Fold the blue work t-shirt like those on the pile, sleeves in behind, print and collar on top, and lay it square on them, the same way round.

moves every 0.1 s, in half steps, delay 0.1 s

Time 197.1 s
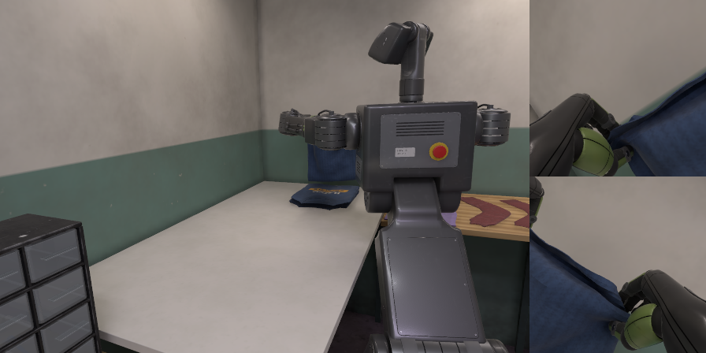C511 R605533687505562578503421562007t512538623i522561625m503561626r487555622l473556609e655520576 L554532710518566573485575435004t520469624i521448626m504451624r487453621l472411609e524515585

R503514493497500500500 L502516491
R502514491 L500514490497500500500
R503514490e501518498 L502516488496500502500
R500514487497500500500e503518497 L501516486496500502500
R500514484 L499516482494500501500
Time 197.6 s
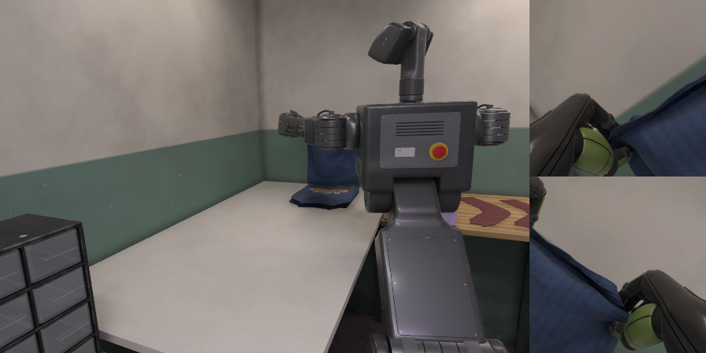C511 R605538685505564577503423564008t512538623i522561625m503561626r487555622l473556609e656523576 L554537708517569571484573433004t520469624i521448626m504451624r487453621l472411609e522517585

R498514480497500500500 L496516479494500501500
R498516477 L495516475493500502500
R495516475497502500500 L496518471493500502500
R495516475497502500500 L494516469493502502500
R493516474497502500500 L492518468493502502500e476490488
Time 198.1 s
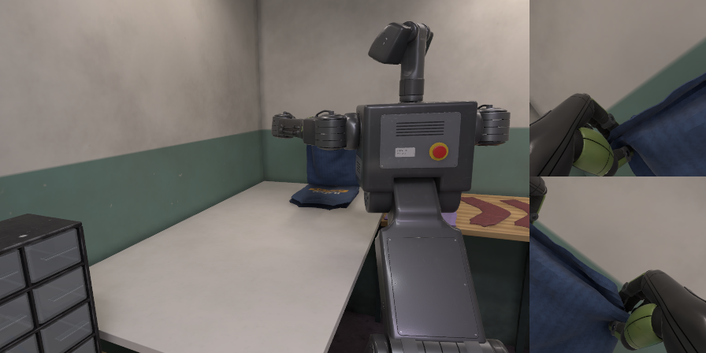C511 R603543680505566575504424565008t511538623i522561625m503561626r487555622l473556609e658525576 L553542703516573567483569429004t520469624i521448626m504451624r487453621l472411609e517517583

R496518473497502500500 L494516469494502501500
R496518473494502501500 L496520471494502501500
R496518473 L494520472493502502500
R493518474497502500500 L494520472
R495518475497502500500 L494518472496502502500
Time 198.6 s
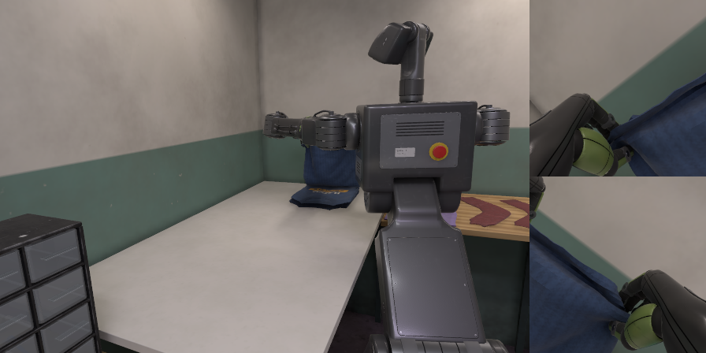C511 R601548674506568573505427568007t511538623i522561625m503561626r487555622l473556609e660528576 L550547696516577562481564426004t520469624i521448626m504451624r487453621l472411609e509517579

R495518475496502502500 L494520472496502502500
R497518475496502502500 L496518473496502502500
R497516475496502499500e497502500 L496520473494502501500
R496516476 L495518475496504502500
R493514477497500500500 L493516477
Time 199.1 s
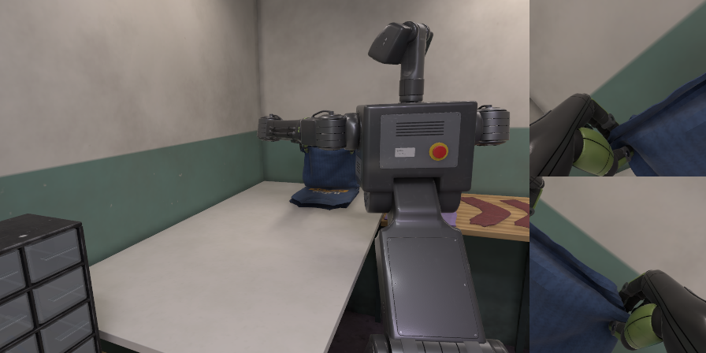C511 R600554668507571570506429570007t511538623i522561625m503561626r487555622l473556609e661531575 L548553690517579559479561424004t520469624i521448626m504451624r487453621l472411609e503519575

R496516476496502502500 L496516476497502500500
R495514478496502502500 L496516476496502499500
R496514479497502500500 L495512478497502500500
R496512479497502500500 L496512479499502502500
R497510482 L498512480499502502500
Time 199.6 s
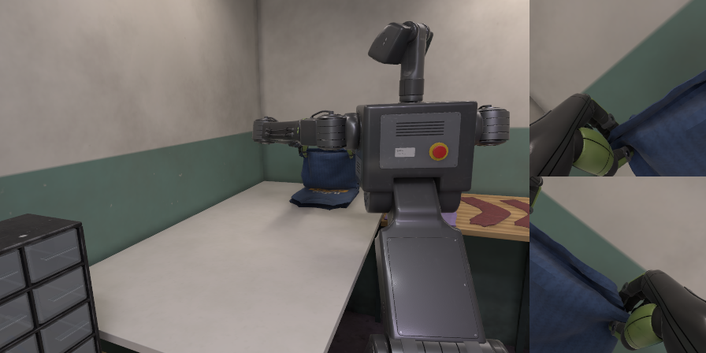C511 R598559663508573568508431572007t511538623i522560625m503561626r487555622l473556609e661533575 L546558684517581556477559423004t520469624i521448626m504451624r487453621l472411609e499521572

R497508485497502500500 L497512482497502500500
R498508483 L497508485
R499506486 L499506486500502500500
R500506487499500502500 L499506486499502502500
R500504490 L499504489
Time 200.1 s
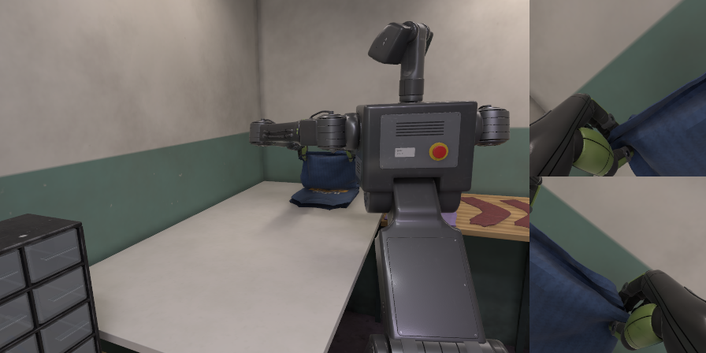C511 R597562659508574567508433573007t511538623i522560625m503561626r487555622l473556609e661535575 L545562680518581555475558422004t520469624i521448626m504451624r487453621l472411609e496523569

R501502493 L502502491
R502498494500502500500 L502502494
R501498496
hold
hold
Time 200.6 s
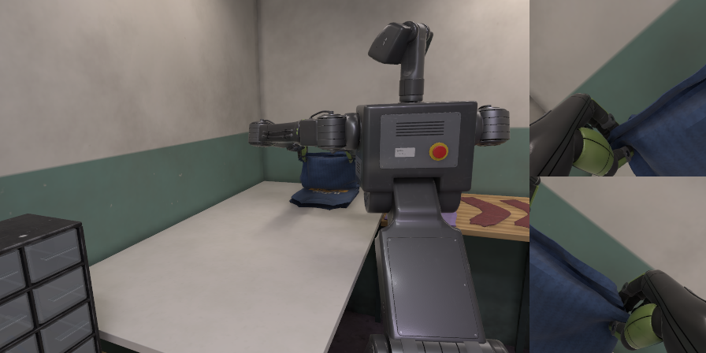C511 R596563658509574566509433574007t511538623i522560625m503561626r487555622l473556609e660536575 L545563679518582555475557422004t520469624i521448626m504451624r487453621l472411609e495523569

R503496497
hold
L501496498
hold
L503498500
hold
hold
L501496496
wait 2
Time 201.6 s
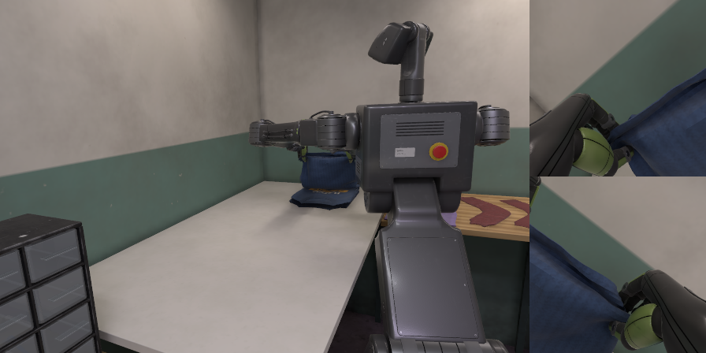C511 R597563658509574566509433574007t511538623i522560625m503561626r487555622l473556609e660536575 L545563680518582555475557422004t520469624i521448626m504451624r487453621l472411609e495523569

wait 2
R501500493 L501500496500502500500
R500502490499500502500 L499502492
R499504489e493496502 L496504486500502500500
R499506486497502500500e492498501 L495506483
R495508483 L494506482500504500500
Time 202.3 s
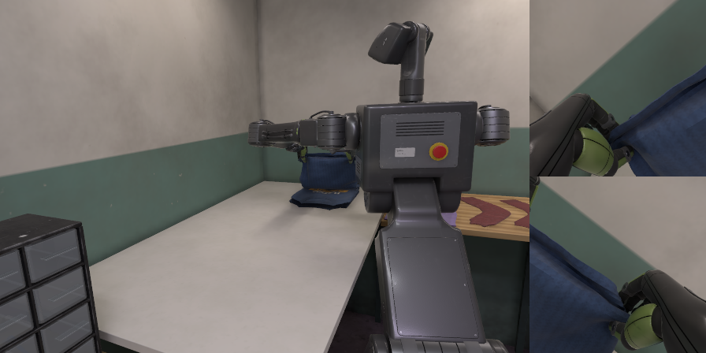C511 R596564656508575566509434574007t511538623i522560625m503561626r487555622l473556609e660535575 L544564678518582554474557422004t520469624i521448626m504451624r487453621l472411609e494524567

R495510481 L495508481
R494512479497502500500 L494512479497504500500
R493512477e491522495 L492514478497506500500
R492514475497502500500e491530492 L492514475497506500500
R493516474496502502500e489526494 L491518472499504502500
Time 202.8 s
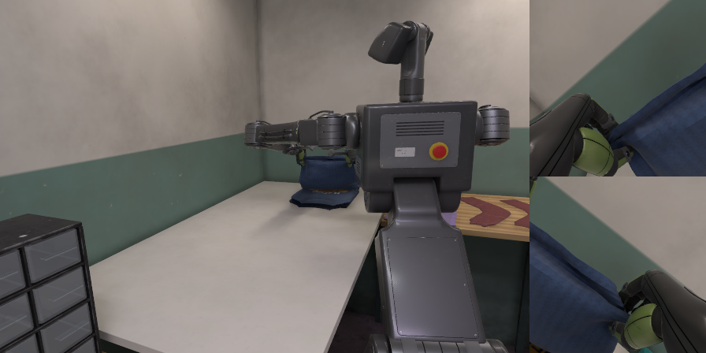C511 R594567652509576564511435575007t511538623i522560625m503561626r487555622l473556609e659538574 L542567674521582553471557423004t520469624i521448626m504451623r487453621l472411609e491524565

R492516475496502502500 L490516474499506502500
R493518474497504500500 L491518472497506500500
R491518472497504500500 L490518474497506500500
R491520472494502501500 L491522472496506502500
R490522474494502501500 L490522471496506502500
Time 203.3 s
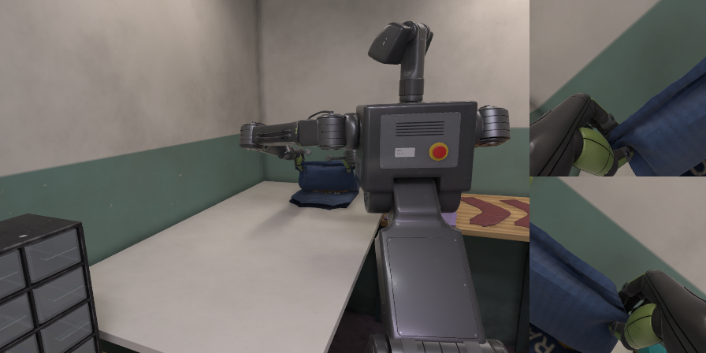C511 R591573646510578561513438577007t511538623i522560625m503561626r487555622l473556609e657544572 L539573667523584550466555423004t520469624i521448626m504451623r487453621l472411609e487525560

R490520474496502502500 L491520472497506503500
R492520475496502502500 L490522474497506503500
R493520474494504501500 L492522475497506500500
R493520477494504501500 L493522477496506502500
R493522477494502501500 L492520478496506502500
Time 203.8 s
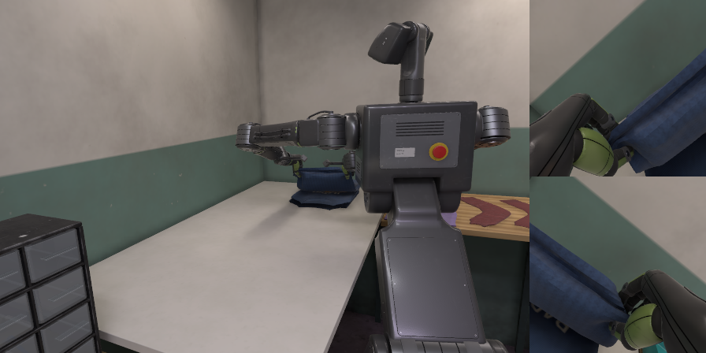C511 R588580638511581557515442580007t511538623i522560625m503561626r487554622l473556609e654549571 L536580660524585546461552424004t520469624i521448626m504451623r487453621l472411609e484525556

R494520479 L494518479496504502500
R495516481496502502500 L495518481496504502500
R497516482496502502500e490520490 L497516482
R495514483496502502500e490524487 L494514485499504502500
R496512486 L496514486497504503500
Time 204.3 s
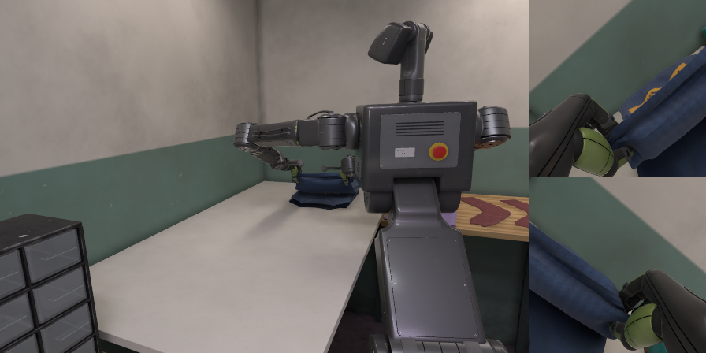C511 R587585634511584554517445582007t511538623i522560625m503561626r487554622l473556609e652552569 L534585656524587543458549424004t520469624i521448626m504451623r487453621l472411609e483524555

R497510487497500500500 L497510487
R500508490497500500500 L500508490497502500500
R499506492 L499506492
hold
hold
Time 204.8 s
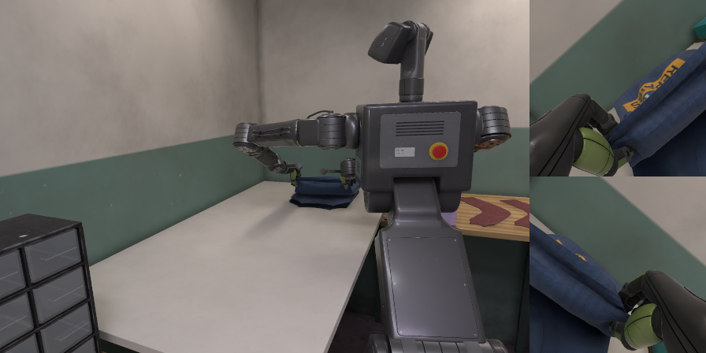C511 R585589632511585552518447583007t511538623i522560625m503561626r487554622l473556609e651555567 L533589653524588540455547424004t520469624i521448626m504451623r487453621l472411609e483524555

hold
hold
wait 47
R503500497497502500500 L503498497499502502500
R503502497493502502500 L501500498496502505500
R501502498492500504500 L503502500495502506500
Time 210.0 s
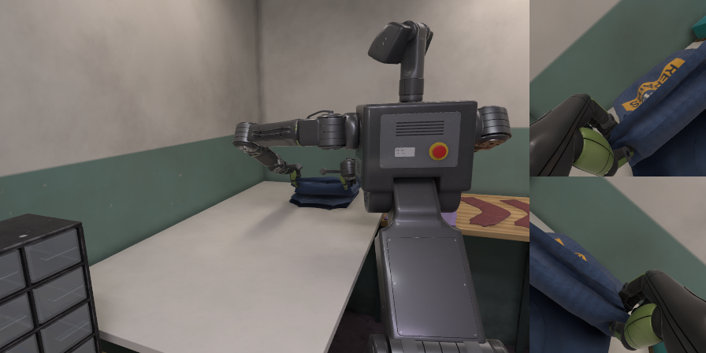C511 R585589631511586550518449584007t512538623i522560625m503561626r487554622l473556609e651555567 L533589653524589539454546424004t520469624i521448626m504451623r487453621l472411609e484523556

R503504500490500502500 L503504500493502505500
R504506498489502501500 L501506498492502507500
R503506497487502503500 L501504498492502507500
R501504498489500504500 L501504498492504507500
R501504498489500504500 L500504500491504505500
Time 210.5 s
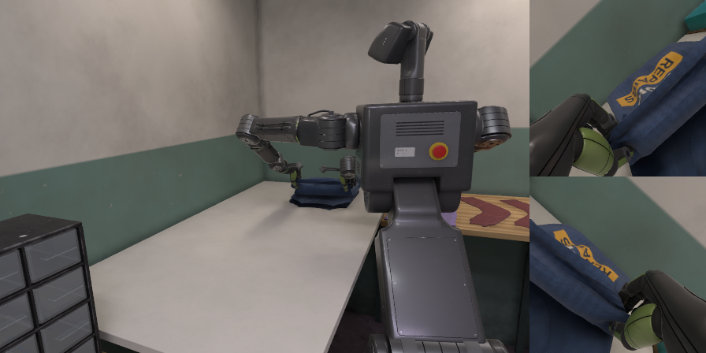C511 R585591631509590542520457588007t512538623i522560625m503560626r487554622l473556609e651555567 L533591653520592533451539422004t520469624i521448626m504451623r487453621l472411609e486518559

R504504498490502502500 L500502500493502505500
R503502500493500502500 L501500498496500505500
R501500498497500500500
hold
hold
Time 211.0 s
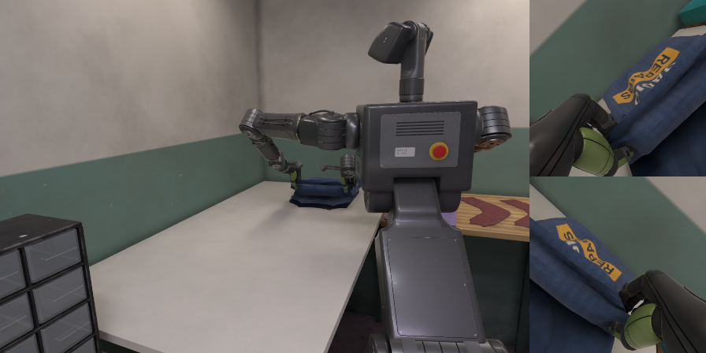C511 R585592632508593536521463590007t512538623i522560625m503560626r487554622l473556609e650556567 L533592653518594529449534421004t520469624i521448626m504451623r487453621l472411609e489513563

L501498498
hold
hold
R503498497
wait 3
R501498498497500500500 L501498498497500500500
R501496498t505518493i498493498m501495498r500505501l499505502 L503498497496502499500t497481493i499512495m500498500r499494502l500499500
R501496498496498502500t503493501i499511502m501512501r499519502l497518503 L504496498497502500500t496503500i500488501m500480503r497477503l500497499
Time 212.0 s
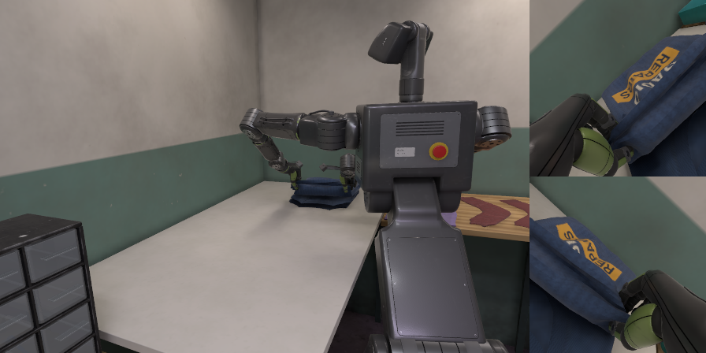C511 R585592632508593536521463591007t512538623i522560625m503560626r487554622l473556609e650555567 L533592653518594528449533421004t520469624i522448626m504451623r487453621l472411609e490513563

R500496497493498502500t503470502i499527501m501527500r500531501l499529500 L503496497496502502500t495524501i500468501m500462502r497461502l501496498
R498494499492498501500t502464501i500529500r500531499l500528497e497486507 L504494498495502503500t496531501i499465500m500469502r499467500l501496498
R497494500490498502500t501469499i500522498m500519498l501516497 L504494498493502505500t498527500i498475498m500482500r501481498
R499494502490496502500t500487499i500509499m500509499l502507498e500480510 L505494497493504505500t499511499i499487498m500490499r501494498l501497499e516486513
R498494499490496502500i500502500l502504499e501476511 L507494498493504505500r501494498l500497499
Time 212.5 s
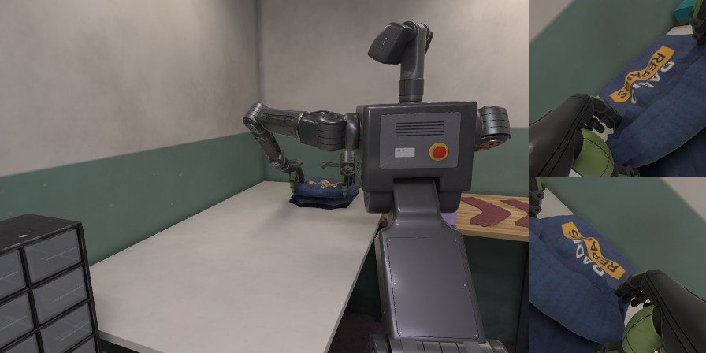C511 R585592632506596529519471594073t515502625i521592625m504589625r487591622l471590609e650554568 L534592653516596523446528420070t515498625i521412626m504414626r486413623l472410609e493508566

R498494499490496502500t500501500i500499500l501503499 L507494498492504507500r502495499l500497499
R498494499487496503500l500502499e497480507 L505494497491504508500
R502494501487498503500 L504494498491504508500e508502509
R502494501487498503500l500501500e498478509 L503494500489502507500e509502508
R501496498485496503500l500500501 L501496498489502507500
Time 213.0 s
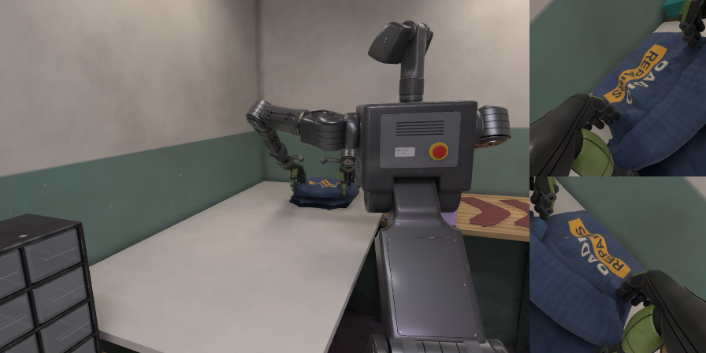C511 R584591632503598519517481597075t515502624i521592625m504592625r487592622l473593608e651548570 L535591653511598515442519421075t514498624i521408626m504408625r488408622l472407608e496506568

R503494500485496503500e502478507 L503494500491504508500
R503496500487496503500l500499500 L504494498490504510500
R502494501487496503500l500501499e498478506 L503494500490504510500
R502496501487496503500 L503494500491504508500
R502494501487496503500 L502494501491504508500
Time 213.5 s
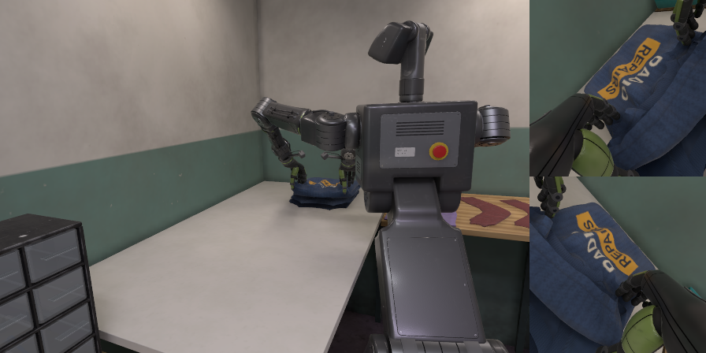C511 R584591632501600506513494599075t515502624i521592625m504592625r487592622l473590609e652543572 L535591653504600505438506422075t514498624i521408626m504408625r488408622l472407608e501504572

R501496498487498503500 L503496500491504508500
R503496500489498501500e493484505 L503494500491504508500
R503496500490498500500 L503494500492504507500
R503494500492498501500e493480505 L503494500492502507500
R501496498492498501500 L503496500493502505500e508512509
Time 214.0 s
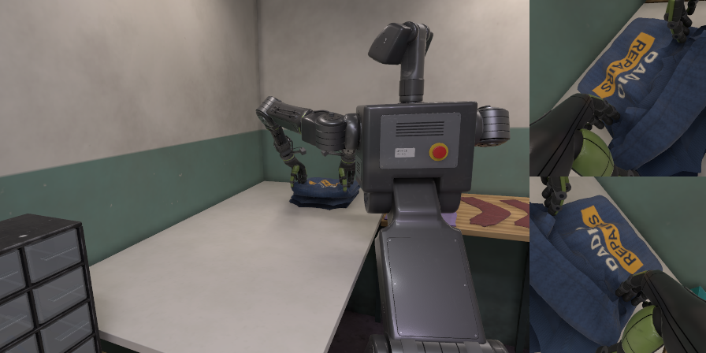C511 R584590632499600494510506599075t515502624i521592625m504592625r487592622l473590609e651539574 L535590653497600495435494424075t514498624i521408626m504408625r488408622l472407608e506503575

R504496501494498501500 L504498498496502505500
R503498500494498501500 L501498498496502505500
Le505510507
R503498497499500502500 L503496497499502502500
hold
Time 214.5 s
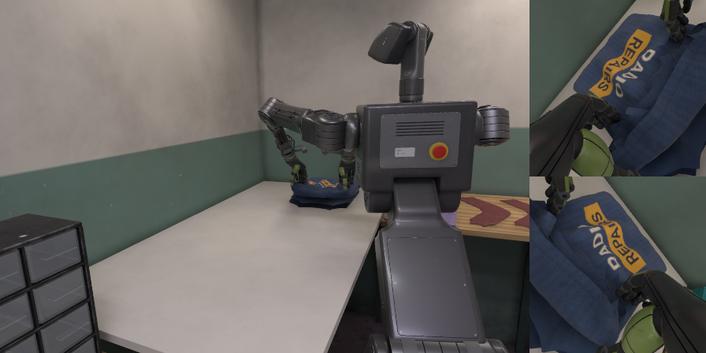C511 R584590632499599490509510599075t515502624i521592625m504592625r487592622l473590609e650538574 L535590653494599492434490426075t514498624i521408626m504408625r488408622l472407608e507504576

hold
hold
hold
hold
R501498498
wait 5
R501498498498498499500 L504498498
R500500497 L504500498499500502500e502512504
R500500497499498502500 L505502497499502502500e497516500
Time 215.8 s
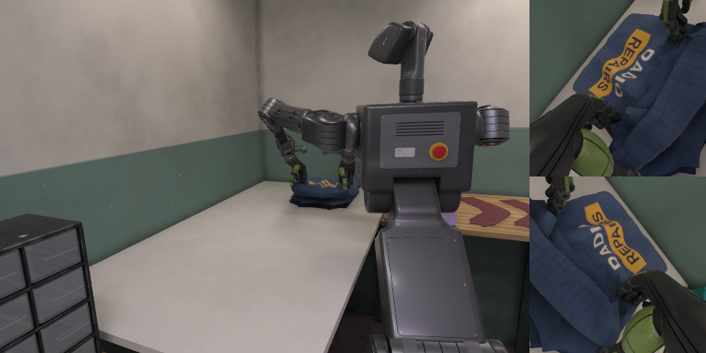C511 R584590632500599489508511599075t515502624i521592625m504592625r487592622l473590609e650538574 L535590654494599492434490426075t514498624i521408626m504408625r488408622l472407608e507505576

R498502496499498502500 L504502495499502502500e499514502
R498502496498496499500 L505502494499502502500e500512503
R497502495498496499500 L507500495499502502500e500512503
R497502495 L505500494499502502500e499512502
R495500493 L505500491e496510499
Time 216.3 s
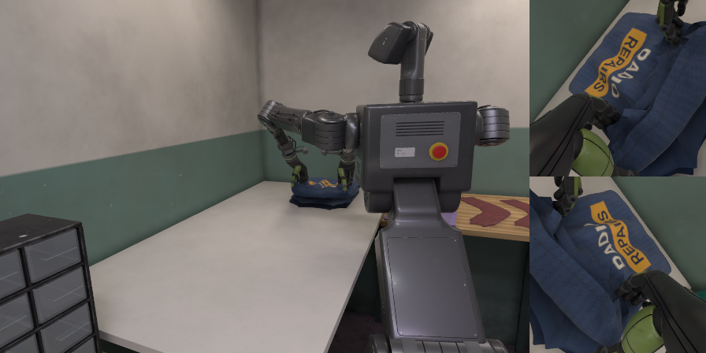C511 R583591632500599488506512599075t515502624i521592625m504592625r487592622l473590609e649538574 L536591653492599491433488427075t514498624i521408626m504408625r488408622l472407608e506507576

R495500493 L504500488
R495498491 L503498487
R492498488 L503498484e488506493
R489498486 L501498480
R487498484 L500498477
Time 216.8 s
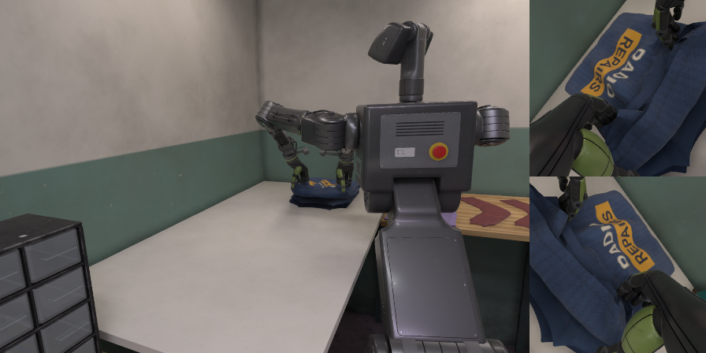C511 R581592630500599487506513599075t515502624i521592625m504592625r487592622l473590609e648539573 L536592651492599491432488427075t514498624i521408626m504408625r488408622l472407608e504507575

R488498483 L499496476e483502489
R491498480 L498496477e480506486
R492498478 L495498478e481504485
R492498478 L492498478e483504486
R494498479 L491498480e483506486
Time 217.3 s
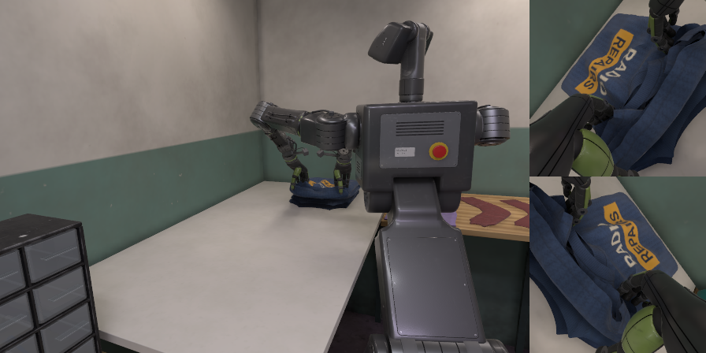C511 R577592626500599488506512599075t515502624i521592625m504592625r487592622l473590609e646539573 L535592645492599491432488427075t514498624i521408626m504408625r488408622l472407608e499507571

R494496479 L494496479e483506486
R494498479 L495498481e483510486
R492500481 L495498481
R494498482 L492498481
R494498482 L494496482e484508485
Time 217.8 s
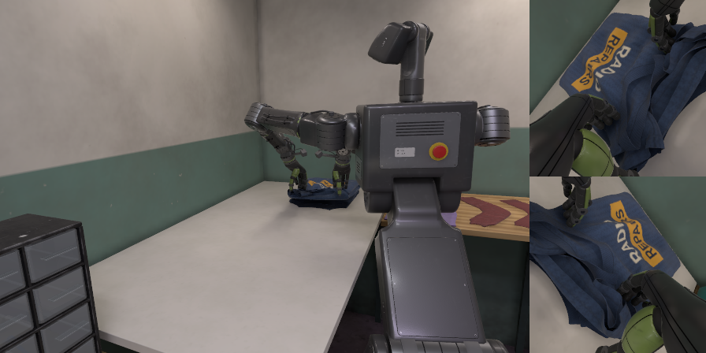C511 R575592621500599488506512599075t515502624i521592625m504592625r487592622l473590609e646540573 L533592640492599490432487427075t514498624i521408626m504408625r488408622l472407608e494508567

R495498481 L494498482e483512483
R494498482 L495498481e484510485
R495496483 L494496482e487506487
R495498483 L495498483e487510487
R496498486 L496498486e489510488
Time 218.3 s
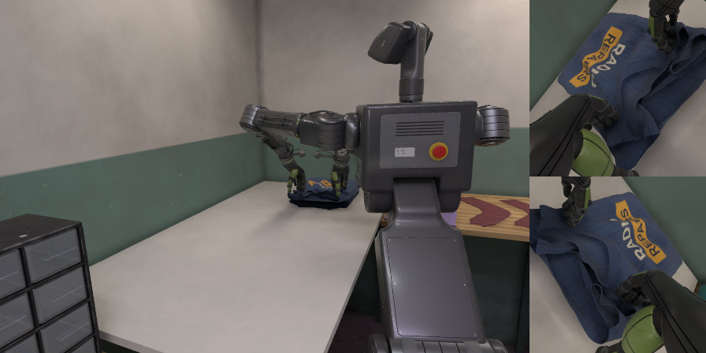C511 R573592616500599487506512599075t515502624i521592625m504592625r487592622l473590609e645541572 L530592636492599491432487427075t514498624i521408626m504408625r488408622l472407608e489510562

R496498486 L496498486e489512488
R496498486 L497496487
R497496487 L497496487
R497496487 L497496487e490512490
R498498490 L497498487e492508491
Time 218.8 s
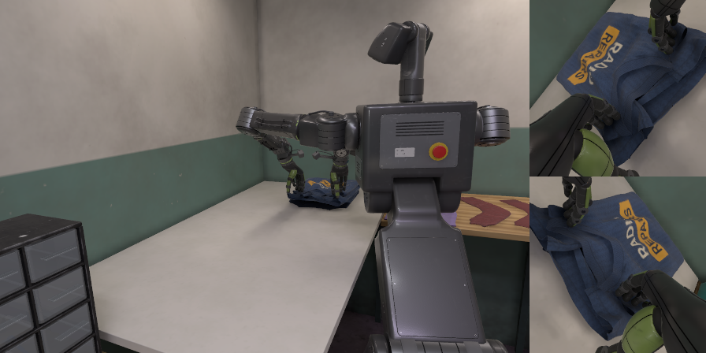C511 R571592613500599487506513599075t515502624i521592625m504592625r487592622l473590609e645541572 L529592633492599491432487427075t514498624i521408626m504408625r488408622l472407608e486512558

R499498492 L498498490e495504493
R501498493 L499496494
R499496494 L499496494
L501496496
hold
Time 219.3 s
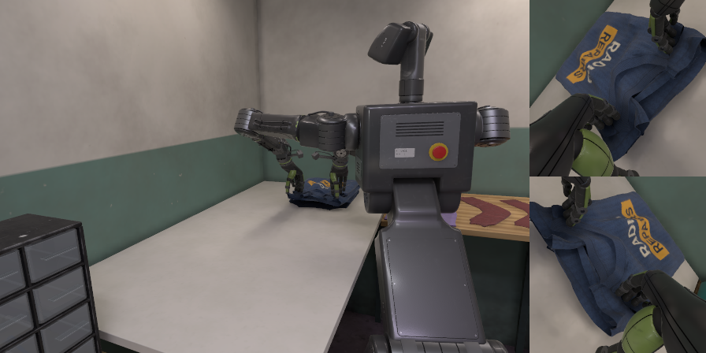C511 R571592612500599487506513599075t515502624i521592625m504592625r487592622l473590609e644541572 L528592631492599490432487427075t514498624i521408626m504408625r488408622l472407608e485512557

R503498497
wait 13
R501498496 L499498494502500501500
R499500492500500503500 L499498492
R498500490 L498496490
R499498489 L496496489
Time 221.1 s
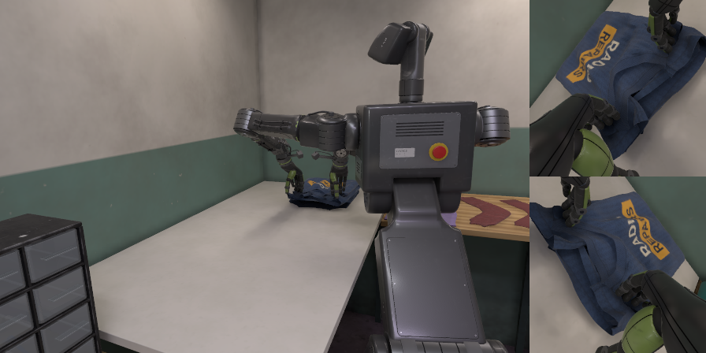C511 R570592611499599487506513599075t515502624i521592625m504592625r487592622l473590609e645542572 L528593630491599491432487427075t514498624i521408626m504408625r488408622l472407608e485512557

R496498486 L496498486500502500500
R494500485501498498500 L494500485
R495500483 L495498483
R497498482 L494498482
R495498481 L494498482
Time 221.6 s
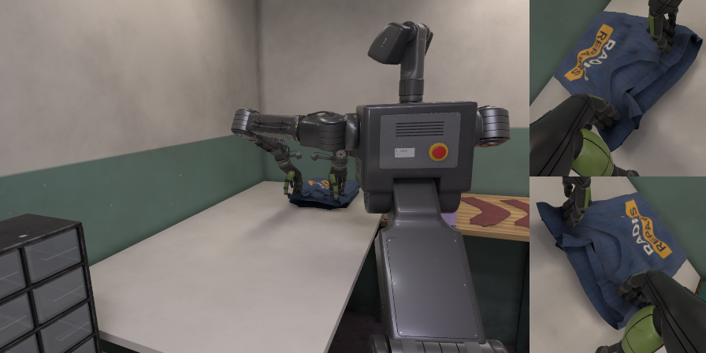C511 R569593608499599488505512599075t515502624i521592625m504592625r487592622l473590609e644542572 L526593627491599491432487428075t514498624i521408626m504408625r488408622l472407608e482512554

R494498479 L494498479
R492500478 L492500478
R492500475 L490500477e483518473
R492498475 L489498476501500498500e486514476
R492498475 L489498473e488506477
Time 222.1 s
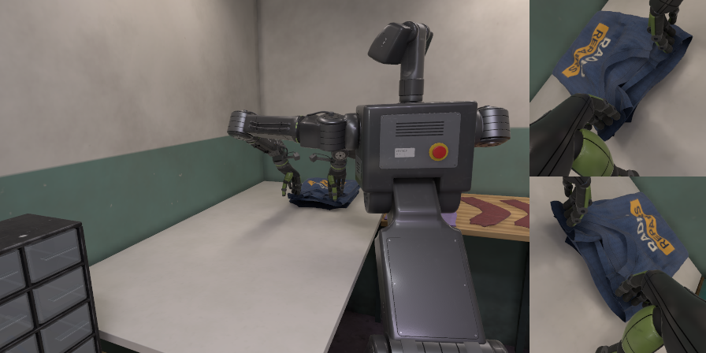C511 R566593602499599488505512599075t515502624i521592625m504592625r487592622l473590609e642543571 L523593622491599491432488428075t514498624i521408626m504408625r488408622l472407608e478515547

R491500472 L490498474
R491498472 L490498474
R492498475 L492498475
R490494477e488496498 L493494477
R492486478e487492500 L492486478
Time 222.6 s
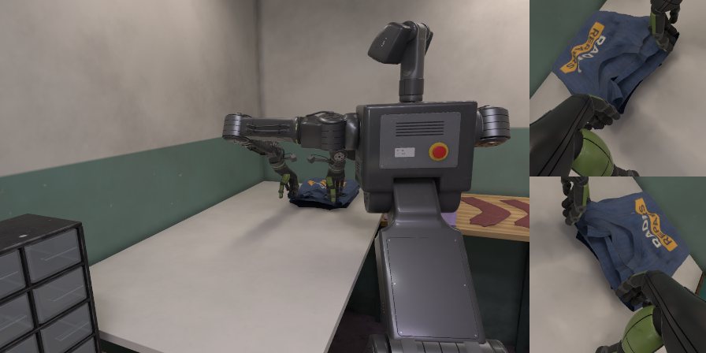C511 R564593596499599488505512599075t515502624i521592625m504592625r487592622l473590609e640545570 L520593616492599492432488428075t514498624i521408626m504408625r488408622l472407608e476516541

R494480479e490492500 L492478478
R495476483e490492500 L495476483
R496474489e492488501 L499474489
R499474494502500501500 L499474494
R501474498 L500476497
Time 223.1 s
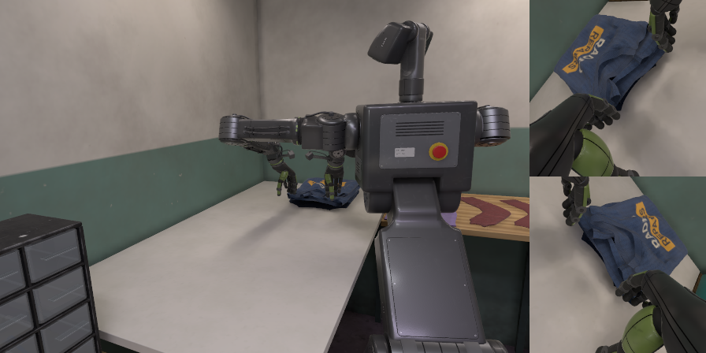C511 R562589592499599488505512599075t515502624i521592625m504592625r487592622l473590609e638542570 L518589611492599492432489428075t514498624i521408626m504408625r488408622l472407608e473516535

R503476500503500500500e496482505 L501476498501498498500
R503476497503500500500e495474506 L501474498504498498500
R503476497504500501500e495472506 L503474497504498498500
R503476500506500499500e493474505 L504476498
R503478500e495480503 L503478500503498497500
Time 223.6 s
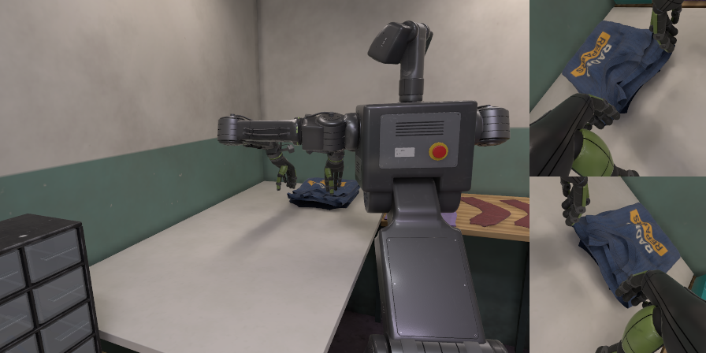C511 R562583592499600491505510599075t515502624i521592625m504592625r487592622l473590609e639537572 L518583611493600494432491427075t514498624i521408626m504408625r488408622l472407608e472516532

R503478500503500500500e496486502 L503480500503498497500
R503480500504500501500e497482503 L501480498504498498500
R503482500506500499500e497478503 L503480500504498498500
R503484500e497476503 L503482500503500497500
R501484498503500500500e496478502 L503484500503500497500
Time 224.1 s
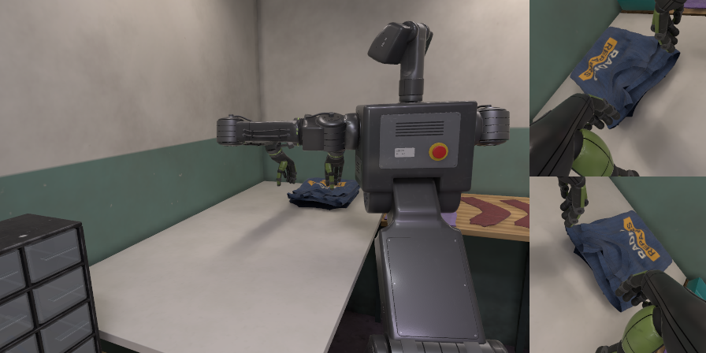C511 R562578592500600494505506600075t515502624i521592625m504592625r487592622l473590609e639532573 L518578612496600496433494426075t514498624i521408626m504408625r488408622l472407608e472517530

R503486500e499484502 L501488498
R504490498503500500500 L501490498501498498500
R504494498 L503494497
hold
hold
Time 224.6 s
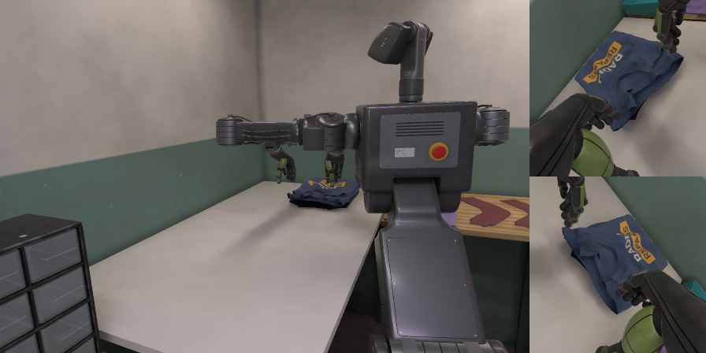C511 R562575593500600497505503600075t515502624i521592625m504592625r487592622l473590609e639528574 L519575612498600497434497425075t514498624i521408626m504408625r488408622l472407608e471517529

hold
R502494494t500488499i500511500m500511500r500511500l499509496 L496496492t501511500i500489500m500488500r500488500l500492496
R506492489t500486499i500512500m500515500r500514500l499514494 L491496482t501514499m500485500l499489494
R509488489502500501500r500512499 L488496477502498501500i500490498
R510486488i500504499l499509495 L487496474503496500500r500495500
R510486485502498501500m500501500l499504498e506490502 L484494472
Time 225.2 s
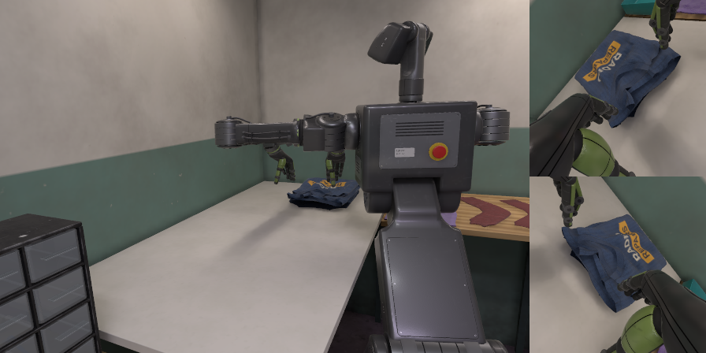C511 R563574591500600497505503600096t515489623i521604625m504605626r487605622l473601604e639528574 L517575609497600498434497425096t515511623i521398625m504395626r488397622l472400604e471519526

R511486486e503482503 L481494469500498500500r500498500
R513484484e507474503 L480496468500496500500
R514482483e503474503 L480496468
R514482483501498498500 L479494465500496500500
R512482482 L476494463500496500500
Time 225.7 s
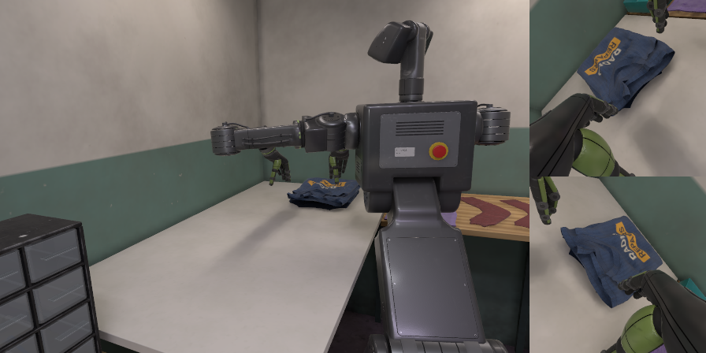C511 R566570587499600498504502600096t515488623i521606624m504606626r487607621l472604602e642522575 L511574601498600499437498422096t515512623i521397625m504393625r487393622l472399604e469524513

R512480482e506482502 L476496460500496500500
R514480480502498501500e506478502 L476496460500496500500
R515480481e507472501 L477494461500496500500
R515480481e504472501 L476494463501496498500e508524455
R514482480e503474500 L476496463e510528456
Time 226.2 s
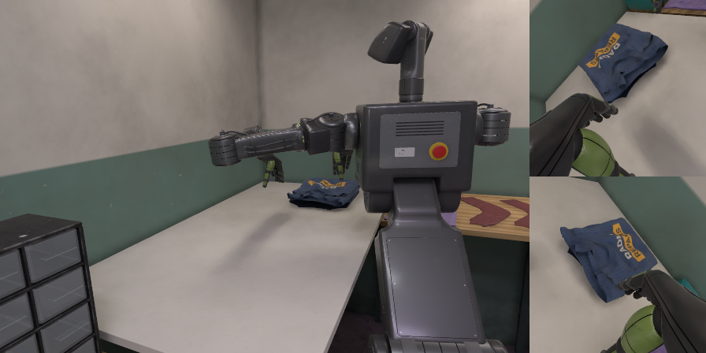C511 R569566583499600499503501600096t515488623i521606624m504606626r487607621l472604602e644517575 L504574592499600499440498420096t515512623i521397625m504393625r487393622l472399604e470528503

R512482482500498500500e503474500 L476496463500496500500e510522459
R513480484e504470498 L478494464500496500500e512516460
R514484483e503472497 L479496465500496500500e512516463
R513484484502500501500e503472497 L480494468
R511486486e503474497 L481496469500496500500
